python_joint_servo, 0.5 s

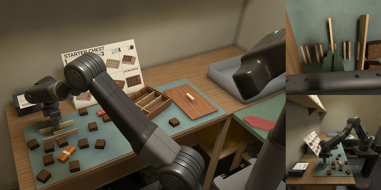R joints -31 62 55 0 63 -59, 657 278 881, 0 0 -100, -100 0 0, 3. Torso joints 485. Base. Camera -312 363 1741, 69 -40 -60, -48 -88 2
arm.servo_j([-0.535, 1.078, 0.962, 0.000, 1.104, -1.033])
arm.gripper.move(0.003)
torso.move(0.485)
base.move(0.000, 0.000, 0.000)

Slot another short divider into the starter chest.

arm.servo_j([-0.535, 1.053, 0.958, -0.001, 1.134, -1.029])
arm.gripper.move(0.000)
